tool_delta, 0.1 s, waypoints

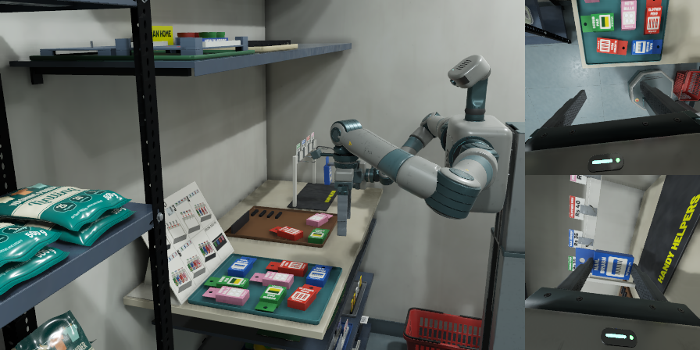R 315 646 2366, -95 4 32, 6 100 3, 89. L 225 520 1381, 0 100 0, 24 0 97, 128. Base. Camera 788, 0 26 96, 100 2 0

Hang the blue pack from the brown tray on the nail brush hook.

R524496515505500505498 L499500500500500500500 B500500500
